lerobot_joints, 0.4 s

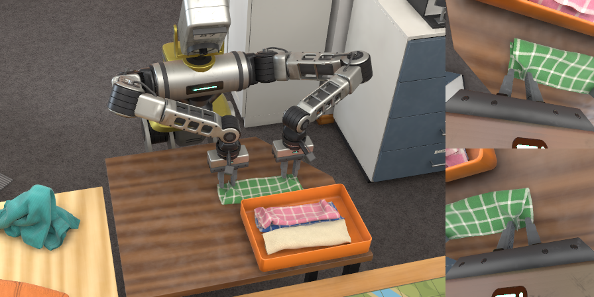R joints 122 12 -115 103 -61 67 -100, 374 -1 829, 0 1 -100, -3 -100 -1, 24. L joints 117 50 -111 118 -75 82 -119, 382 192 829, 0 0 -100, -3 -100 0, 24. Torso joints 233. Base. Camera 1632 -407 2164, -71 22 -67, 28 96 2
{"right_j1.pos": 122.3, "right_j2.pos": 11.5, "right_j3.pos": -115.3, "right_j4.pos": 103.1, "right_j5.pos": -60.6, "right_j6.pos": 67.4, "right_j7.pos": -100.1, "right_grip.pos": 22, "left_j1.pos": 116.6, "left_j2.pos": 50.3, "left_j3.pos": -111.3, "left_j4.pos": 117.8, "left_j5.pos": -75.4, "left_j6.pos": 82.0, "left_j7.pos": -118.5, "left_grip.pos": 22, "t1.pos": 233.3, "forward.pos": 0.0, "left.pos": 0.0, "turn_left.pos": 0.0}

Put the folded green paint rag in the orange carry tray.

{"right_j1.pos": 126.7, "right_j2.pos": 11.8, "right_j3.pos": -116.1, "right_j4.pos": 109.1, "right_j5.pos": -65.6, "right_j6.pos": 64.4, "right_j7.pos": -93.8, "right_grip.pos": 35, "left_j1.pos": 118.7, "left_j2.pos": 53.8, "left_j3.pos": -110.8, "left_j4.pos": 123.5, "left_j5.pos": -80.6, "left_j6.pos": 80.3, "left_j7.pos": -115.4, "left_grip.pos": 35, "t1.pos": 233.3, "forward.pos": -0.1, "left.pos": 0.0, "turn_left.pos": 0.0}
